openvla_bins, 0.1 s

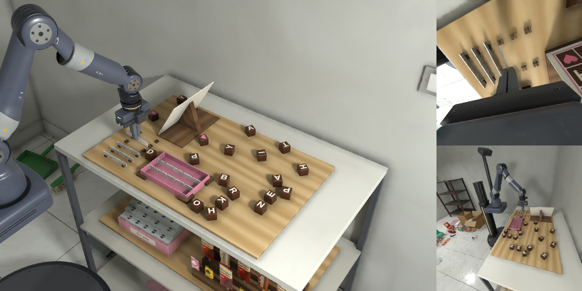R -279 -34 1645, 0 77 64, 67 -48 57, 1. Base. Camera 1085, 0 -77 -63

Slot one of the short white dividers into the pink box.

140 135 118 128 147 145 0 128 128 128
